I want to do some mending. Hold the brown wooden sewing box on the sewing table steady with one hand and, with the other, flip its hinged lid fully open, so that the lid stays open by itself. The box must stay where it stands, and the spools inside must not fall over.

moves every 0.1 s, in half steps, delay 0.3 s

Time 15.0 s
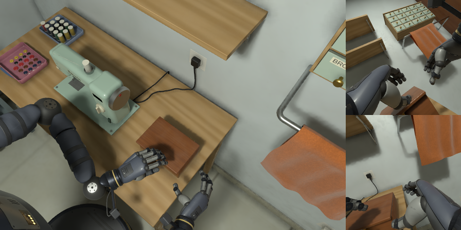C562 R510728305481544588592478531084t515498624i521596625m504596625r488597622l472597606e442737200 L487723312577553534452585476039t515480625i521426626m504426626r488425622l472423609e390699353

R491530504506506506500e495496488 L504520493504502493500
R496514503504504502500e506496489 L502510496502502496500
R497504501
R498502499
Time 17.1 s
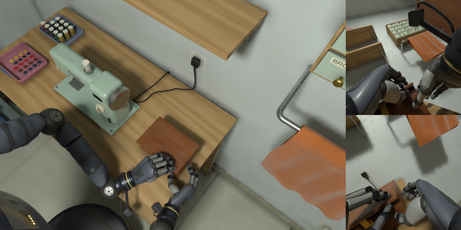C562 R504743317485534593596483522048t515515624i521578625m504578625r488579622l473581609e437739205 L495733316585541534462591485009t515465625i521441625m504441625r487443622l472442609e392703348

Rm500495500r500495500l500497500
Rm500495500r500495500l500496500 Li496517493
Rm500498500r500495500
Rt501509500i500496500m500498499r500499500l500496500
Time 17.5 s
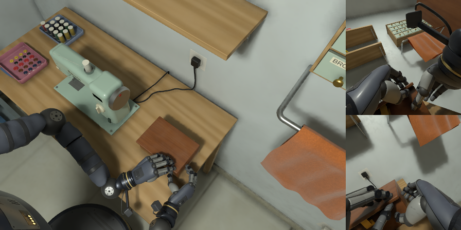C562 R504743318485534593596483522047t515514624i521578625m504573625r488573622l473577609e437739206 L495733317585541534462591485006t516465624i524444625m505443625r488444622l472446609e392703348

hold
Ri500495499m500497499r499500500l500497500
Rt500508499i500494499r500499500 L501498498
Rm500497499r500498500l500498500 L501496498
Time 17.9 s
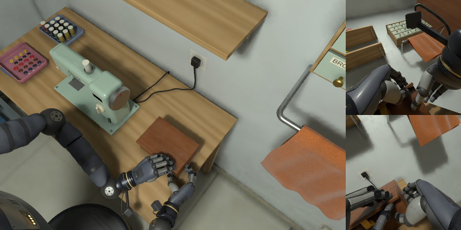C562 R504743318485534593596483522044t515515624i521577625m504571625r488569622l473572609e437739206 L495733317585540534462592486006t515465624i521444625m505442625r487444622l472446609e392703348

Rm500497500 L499492497
L499488497
R500500500500502500500 L500484496497502501500
R499500497 L499480493m500509496r501506497
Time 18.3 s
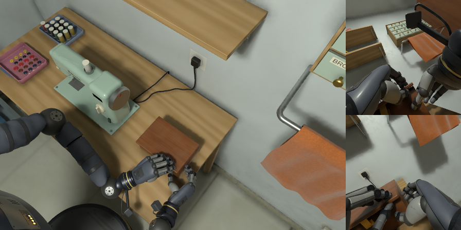C562 R504743318485534593596483522042t515516624i521576625m504570625r487568622l473570610e437739206 L495732317585541534462591485006t515465624i520444625m505443625r487445622l472446609e392703349

R497498496500504500500 L498476495500504500500
R498498495 L498478495500506500500e502480513
R499500497501502498500t500508499i500496500m500497499r500499500l500499500 L498484495
R501500498501502498500
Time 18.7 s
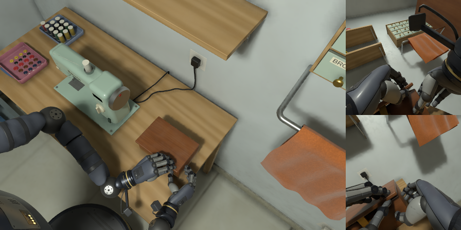C562 R504743317487534593597483520040t515517624i521575625m504569625r487567622l473569610e435739206 L496729316585541533462591486006t515464624i520444625m505444625r488446621l472446609e392702350

hold
Rt500508499m500499500 L498498495
Rt500506500 L498494495t503475489i500514494m500506497r500503499
Rt500502500i500499500 L501480498499500502500t501491497i500505498m500502499r500501500
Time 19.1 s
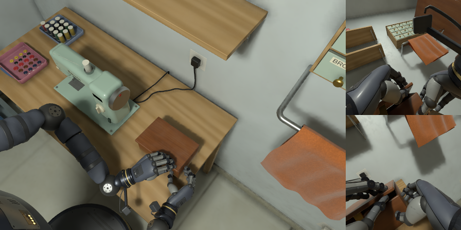C562 R503743317488534593597483519038t515517624i521574625m504568625r487566622l472569610e434739206 L496728316586541531461591486005t515464624i520443626m505444625r488446621l472446609e393700351

Rt500501500i500501500m500500499 L506460506498500504500t500501500i500499500m500499500r500499500l500499500
Rt500501500i500501500m500500499 L515440515498498504500t500502500i499498500m500498500r500498500l500497500
Rt500501500i500499500m500501500 L522426526497498505500t500503500i500497500m500496500r500496500l500496500e508454523
Ri500499500m500500501 L534428539497498505500t500503500i500496500m500495500r500495500l500495500e512444525
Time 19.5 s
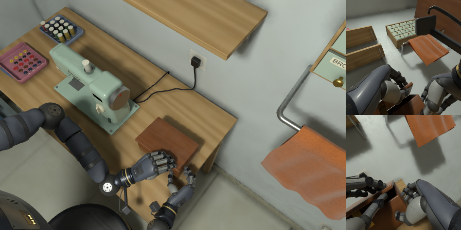C562 R503743316488534593597483519039t515517624i521574625m504567625r487566622l472569610e434739206 L496724317585543531460591485007t515465624i520442626m505443625r487446621l472446609e392698352

L544432549499496506500t500511500i500490500m500489500r500488500l499486500e513446518
L549438556499496506500t500511500i500491500r500487500l500487500e511452513
Ri500499500 L553444561497496505500t500510500i501494500e510454510
L556456564496496507500l501496500e513460505
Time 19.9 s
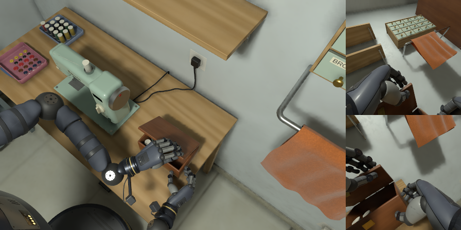C562 R504743317488534593597483519039t515517624i521575625m504568625r487566622l472569610e434739207 L503709324582547532457588483020t515471624i520436626m505436625r487439621l472438609e395687357

L554468564496496507500e516466500
L547482555497498505500t500500499e516476495
Ri500498500 L537490545498498504500t500498500e513486493
L526496532t500496500m499500500e511494492
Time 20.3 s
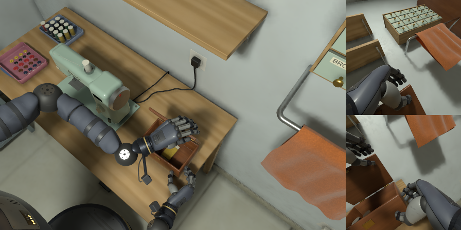C562 R504743317488534593597483519039t515517624i521574625m504568625r487566622l472569610e434739207 L515699338579552533453586479036t515481624i521430626m505430625r487429621l472428609e398678358

Rt500501499 L517500523499498502500
L509502512t500497500
hold
Rt500499500i500499499
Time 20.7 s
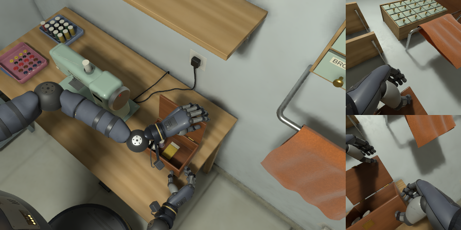C562 R504743317488534593597483518038t515518624i521573626m504568625r487566622l472569610e434739207 L522698347577554534451584478032t515478624i521430626m504430625r487429621l472428609e400676357

hold
Rt500496501i500504500m500504500r500504500l500504500 L498500499t500504500i500495499m500495500r500495500l500495500
R502498492t500488501i500515500m500517500r500519500l500519500 L490498490t500514500i500487499m500486500r500487500l500487500
R503496481t500481500i500522500m500524500r500521501l500526497 L478494477t500520500i500480500m500481500r500484501l500481499
R504492468m500520500r500523500l500521496 L463488464m500485500r500485500e486494513
R505490457m500512500r500514499 L450482454t500508500e478490520
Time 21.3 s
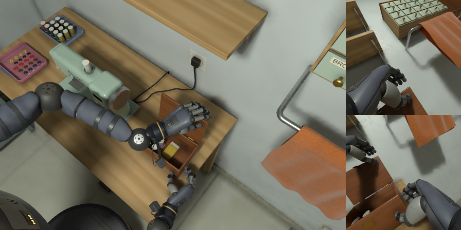C562 R504743316488534593597483519049t515513624i521579625m504574625r487573622l472576610e434739206 L521698346577554534451584478042t515482624i521424625m504424625r487423622l472422610e400676357

R506484451t500497500i500502500 L438476455e478492520
R505478448 L433474457e474488522
R505476453m500501500 L433472464e471486523
R502480462 L437476473e473490520
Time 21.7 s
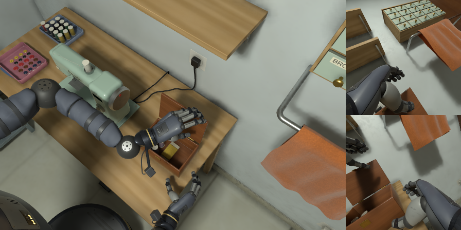C562 R505740306488534593597483518083t515497624i521596625m504595626r487596622l472597606e435736197 L509693336577554534451584478073t515497624i521409625m504410625r487409622l472408608e396675361

R501484473 L453480481e481490515
R501490482 L470486488
R500494491 L486494497
L496498500
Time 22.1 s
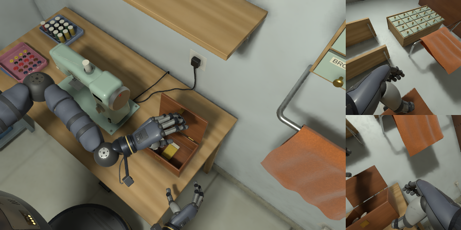C562 R506736298488534593597483519083t515497624i521596625m504596626r487597621l472597606e436733188 L498689330577554534451584478073t515497624i521409625m504410625r487409622l472408608e391672365

hold
hold
hold
hold
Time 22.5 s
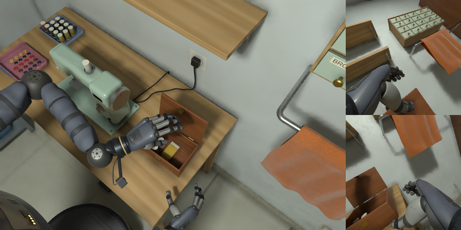C562 R506735297488534593597483519083t515497624i521596625m504596626r487597621l472597606e436732187 L496688330577554534451584478073t515497624i521409625m504410625r487409622l472408608e390672365

hold
hold
hold
hold
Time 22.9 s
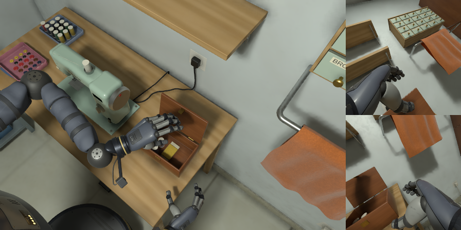C562 R506735297488534593597483519083t515497624i521596625m504596626r487597621l472597606e436732187 L496688330577554534451584478073t515497624i521409625m504410625r487409622l472408608e390672365

hold
hold
hold
hold
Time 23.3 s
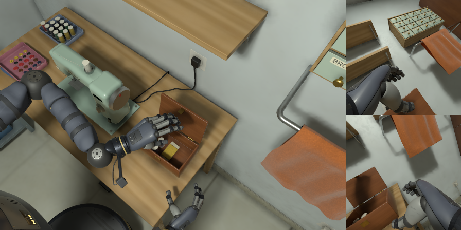C562 R506735297488534593597483519083t515497624i521596625m504596626r487597621l472597606e436732187 L496688330577554534451584478073t515497624i521409625m504410625r487409622l472408608e390672365

done
